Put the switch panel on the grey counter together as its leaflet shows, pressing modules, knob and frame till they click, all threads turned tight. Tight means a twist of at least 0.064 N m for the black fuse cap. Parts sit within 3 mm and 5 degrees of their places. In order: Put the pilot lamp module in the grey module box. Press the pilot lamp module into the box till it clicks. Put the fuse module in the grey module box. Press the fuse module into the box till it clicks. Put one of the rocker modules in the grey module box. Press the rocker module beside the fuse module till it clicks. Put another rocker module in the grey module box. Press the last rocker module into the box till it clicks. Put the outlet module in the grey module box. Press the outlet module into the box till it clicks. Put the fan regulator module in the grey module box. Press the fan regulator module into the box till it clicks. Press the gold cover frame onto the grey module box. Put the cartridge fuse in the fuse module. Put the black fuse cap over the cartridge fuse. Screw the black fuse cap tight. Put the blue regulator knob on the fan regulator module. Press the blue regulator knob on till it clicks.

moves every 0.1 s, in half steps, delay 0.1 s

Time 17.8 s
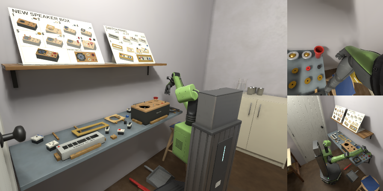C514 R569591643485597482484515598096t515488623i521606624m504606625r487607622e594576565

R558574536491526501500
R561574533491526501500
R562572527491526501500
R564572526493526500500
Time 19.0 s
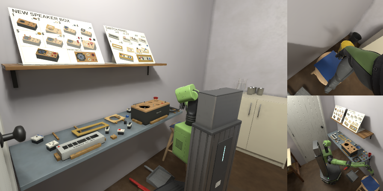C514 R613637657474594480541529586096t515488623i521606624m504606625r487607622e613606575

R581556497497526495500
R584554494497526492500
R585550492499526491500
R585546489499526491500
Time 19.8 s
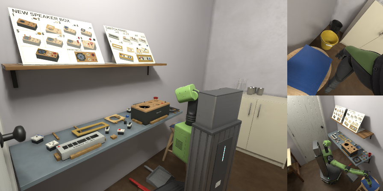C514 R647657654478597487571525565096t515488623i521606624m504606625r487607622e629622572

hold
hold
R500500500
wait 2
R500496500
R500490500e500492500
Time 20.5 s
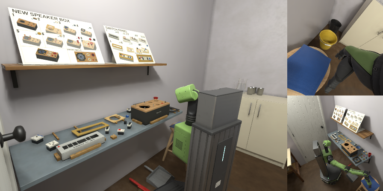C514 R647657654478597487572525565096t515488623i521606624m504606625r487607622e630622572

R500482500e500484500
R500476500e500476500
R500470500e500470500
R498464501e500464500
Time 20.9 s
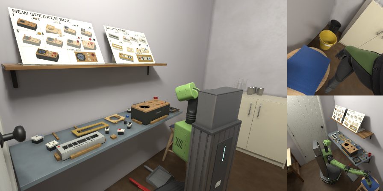C514 R647653654478597487572525565096t515488623i521606624m504606625r487607622e630617572

R498458501e500460500
R500454500e500458500
R500448500e500456500
R500444500e500454500
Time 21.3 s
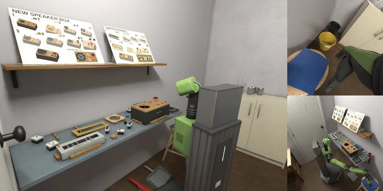C514 R647645654478597487572525565096t515488623i521606624m504606625r487607622e630610572

R500448500e500456500
R500454500e500456500
R499458503e500458500
R499454503e500456500
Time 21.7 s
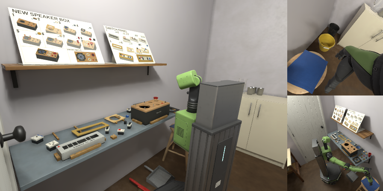C514 R647633653478597487572525565096t515488623i521606624m504606625r487607622e630600572

R498454501e500456500
R500454500e500456500
R500456500e500456500
R500454500e500456500
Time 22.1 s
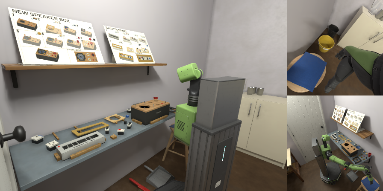C514 R647622653478597487572525565096t515488623i521606624m504606625r487607622e630587572

R500452500e500456500
R501452502e500456500
R501452502e500456500
R498452501e500456500
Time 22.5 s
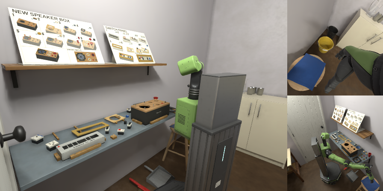C514 R647613653478597487572525565096t515488623i521606624m504606625r487607622e630580572

R498456501e500458500
R498456501e500456500
R500454500e500456500
R500452500e500456500
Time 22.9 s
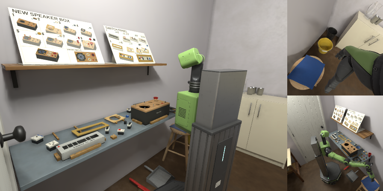C514 R647604654478597487572525565096t515488623i521606624m504606625r487607622e630570572

R500452500e500456500
R501452502e500456500
R501454502e500456500
R500456500e500456500
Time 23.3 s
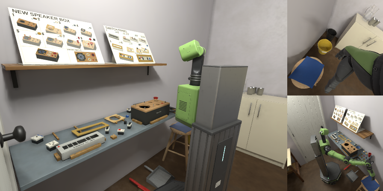C514 R647593653478597488572525565096t515488623i521606624m504606625r487607622e630560572

R498456501e500456500
R498454501e500456500
R500454500e500456500
R500454500e500456500
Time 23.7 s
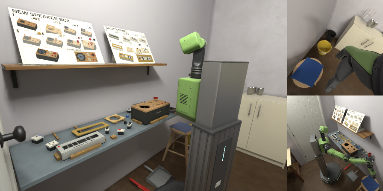C514 R647582654478597487572525565096t515488623i521606624m504606625r487607622e630547572

R500452500e500456500
R500454500e500456500
R500454500e500456500
R501454502e500456500
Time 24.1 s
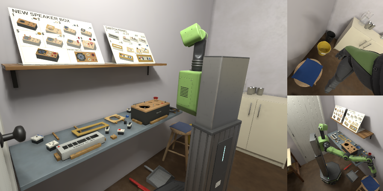C514 R647572653478597487572525565096t515488623i521606624m504606625r487607622e630537572

R499452503e500456500
R498454501e500456500
R498460501e500458500
R500468500e500460500
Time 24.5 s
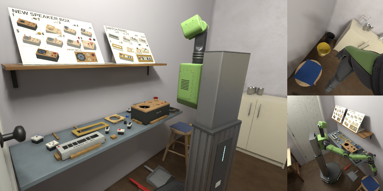C514 R647563654478597488572525565096t515488623i521606624m504606625r487607622e630527572

R500474500e500470500
R500480500e500480500
R500486500e500488500
R500492500
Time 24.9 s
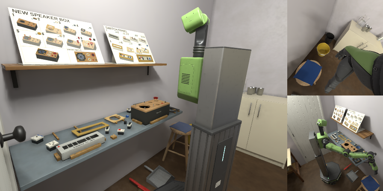C514 R647558654478597487572525565096t515488623i521606624m504606625r487607622e630522572

hold
hold
hold
R499496498
R499486498e500488500
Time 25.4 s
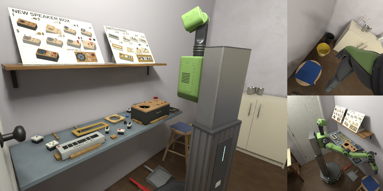C514 R647557654478597487572525565096t515488623i521606624m504606625r487607622e630522572

R500470500e500472500
R500454500e500460500
R500446500e500456500
R500446500e500454500
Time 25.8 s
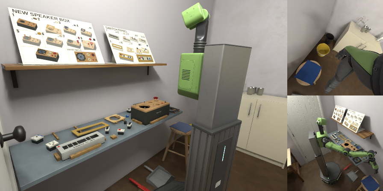C514 R647550653478597487572525565096t515488623i521606624m504606625r487607622e630514572

R498452501e500456500
R498460501e500458500
R498470501e500462500
hold
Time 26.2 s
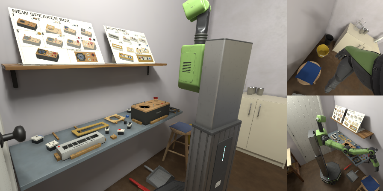C514 R647540654478597487572525565096t515488623i521606624m504606625r487607622e630504572

R500498500
hold
hold
hold
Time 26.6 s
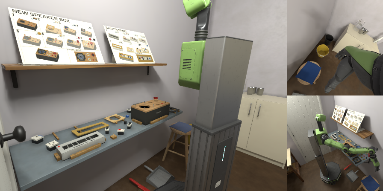C514 R647539654478597487572525565096t515488623i521606624m504606625r487607622e630504572

E502502
E516516
E537539
E553556
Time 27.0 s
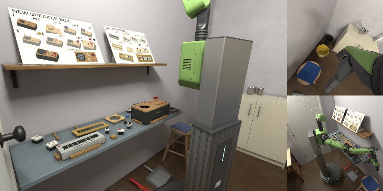C514 R647539654478597487572525565096t515488623i521606624m504606625r487607622e630504572

E551554
hold
hold
hold
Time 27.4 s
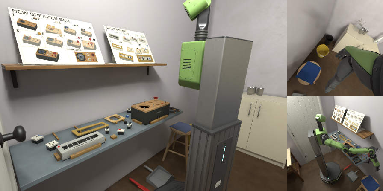C514 R647539654478597487572525565096t515488623i521606624m504606625r487607622e630504572

hold
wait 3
R500496500
R500484500e500488500
R500468500e500470500
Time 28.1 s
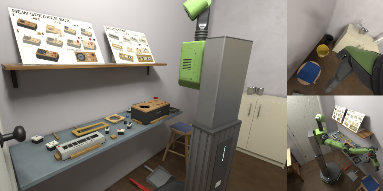C514 R647539654478597487572525565096t515488623i521606624m504606625r487607622e630503572

R500454500e500458500
R499446498e500454500
R498446501e500454500
R499450503e500456500
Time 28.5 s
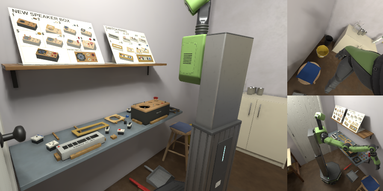C514 R647528653478597487572525565096t515488623i521606624m504606625r487607622e630493572

R499458503e500458500
R500468500e500460500
R500486500e500478500
hold
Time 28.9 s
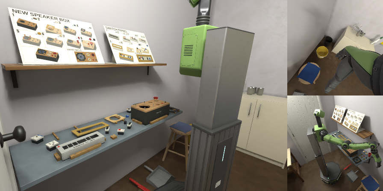C514 R647520654478597487572525565096t515488623i521606624m504606625r487607622e630485572

hold
R500498500
hold
hold
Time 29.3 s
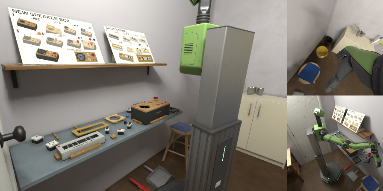C514 R647521654478597487572525565096t515488623i521606624m504606625r487607622e630485572

Rr500499500
Ri501500500m501500500r500482501
Ri502500500r501452490
Ri502500500m502500500r502439461
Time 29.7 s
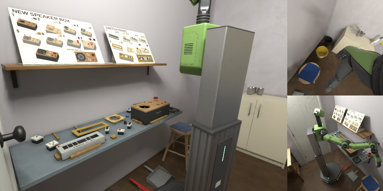C514 R647520654478597487572525565096t515488623i522605624m505606625r488593623e630485572

Rr502459450
Rr502485464
Rr501498482
Rr500500492
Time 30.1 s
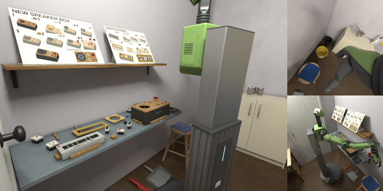C514 R647520654478597487572525565096t515488623i523606624m506606625r490540572e630485572

R498500501t500503501i500494501m500497500
R483510506503496495500t500511501i500485501m500488500
R463524510506492487500t500512501i500486501m500488500
R441544514509486482500t500512500i501489500m500488500
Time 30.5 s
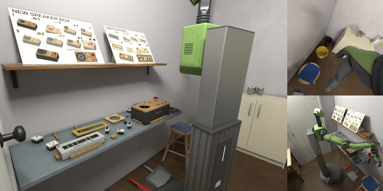C514 R645522654481597488571522567086t515495625i523594626m506598625r490541566e628490572

R423560509513482481500t500511500i501496500m500488500
R418568500511480484500t500506500i500496500m500490500
R420568489510480486500t500506500i500496500m500495500
R421568480509480490500t500504500i500496500m500498500
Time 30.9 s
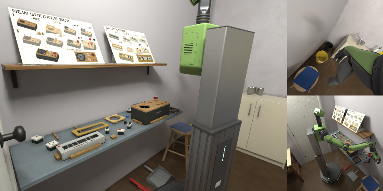C514 R630535656495600494563507577063t515507624i524586626m506584625r490541566e624509567

R423568471508480493500t500508500m500496500r500500499
R426566464507482496500t500501500m500499500r500499500
R428566457506482498500
R431564452504482501500t500498500
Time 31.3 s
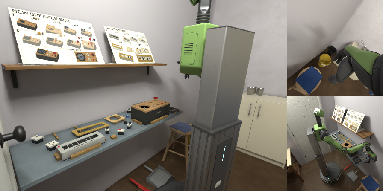C514 R614550649501600501552499586056t515512624i524583626m506582625r490540566e623526558

R433562447503482501500
R437560439503482503500r500501500
R439558432502484506500
R444552428502486506500
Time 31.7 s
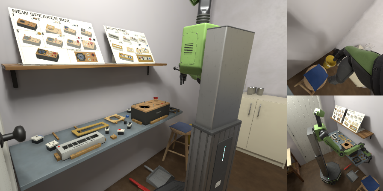C514 R602561638500600503541497591057t515511624i524583626m506583625r490540566e623536549

R447548425501486508500
R449546418501486508500
R452542415499486509500
R457536411499488511500
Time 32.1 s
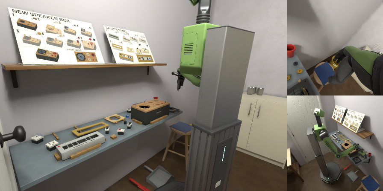C514 R590573619494600505530498595057t515511624i524583626m506583625r490541566e626549532

R460532408499488511500
R463526403498490513500
R467520401498490513500
R470514398498492513500
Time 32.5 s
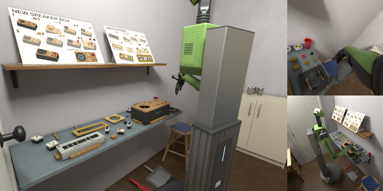C514 R583579602486599504523500597057t515511624i524583626m506583625r490541566e628554520

R475510401496492514500
R479504414496494514500
R485500436498496511500
R492500463
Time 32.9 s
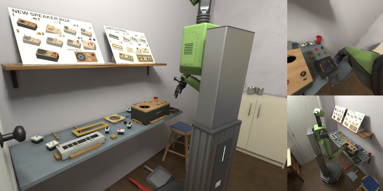C514 R578581581476597501517503598057t515511624i524583626m506583625r490541566e632557503

R496500487
hold
hold
hold
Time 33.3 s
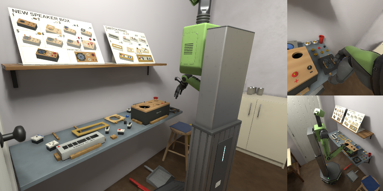C514 R576580576473596501516504599057t515511624i524583626m506583625r490541566e633558499

hold
E495501
E476505
E447512
E413520
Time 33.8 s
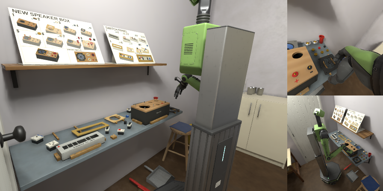C514 R576580576473596500516504599057t515511624i524583626m506583625r490541566e633558499

E384526
E363530
E352533
E352533
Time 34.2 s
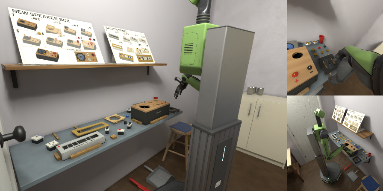C514 R576580576473596500516504599057t515511624i524583626m506583625r490541566e633558499

E363530
E385525
E416519
hold
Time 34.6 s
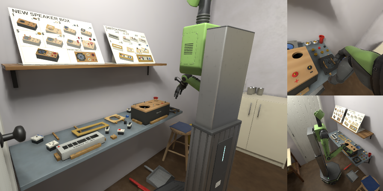C514 R576580576473596500516504599057t515511624i524583626m506583625r490541566e633558499

hold
hold
hold
hold
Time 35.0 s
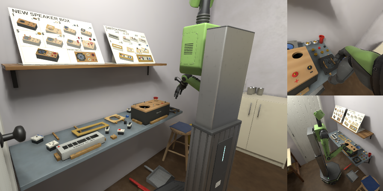C514 R576580576473596500516504599057t515511624i524583626m506583625r490541566e633558499

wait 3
B500500504
B500500510
B500500517
B500500524
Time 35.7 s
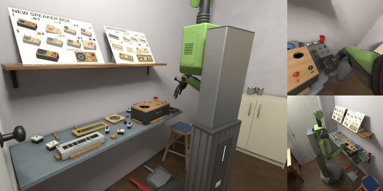C514 R574580576473596500514504599057t515511624i524583626m506583625r490541566e631558501

R498500500 B500500530
B500500537
R498500500 B500500542
B500500548
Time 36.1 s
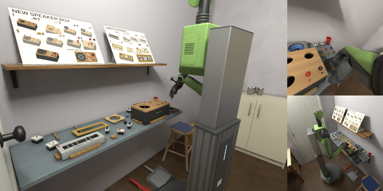C514 R564580575473596498506504600057t515511624i524583626m506583625r490541566e628558504

R498500500500500500500 B500500553
B500500559
B500500564
B500500567
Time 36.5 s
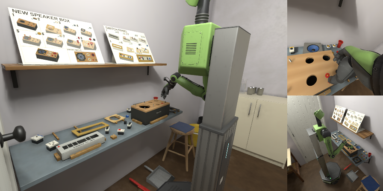C514 R545580571474596493490504599057t515511624i524583626m506583625r490541566e619558511

B500500571
B500500575
B500500578
B500500580
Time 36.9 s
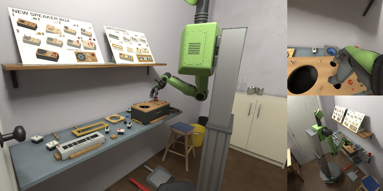C514 R517580558476596487467504594057t515511624i524583626m506583625r490541566e602558518

B500500583
B500500584
R500500497 B500500585
B500500585
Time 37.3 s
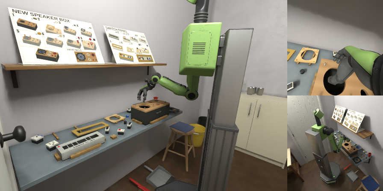C514 R493580539480596482444504583057t515511624i524583626m506583625r490541566e585558521

B500500586
B500500584
B500500583
R500500500 B500500582
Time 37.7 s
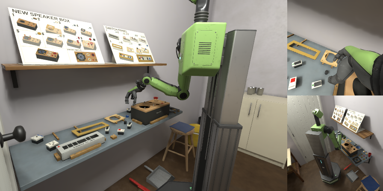C514 R474580514486596477425504566057t515511624i524583626m506583625r490541566e567558520

B500500580
B500500577
B500500574
B500500569
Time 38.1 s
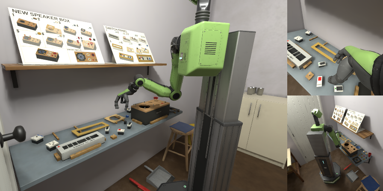C514 R464580490491596475413504549057t515511624i524583626m506583625r490541566e556558516

B500500565
B500500561
B500500556
B500500551
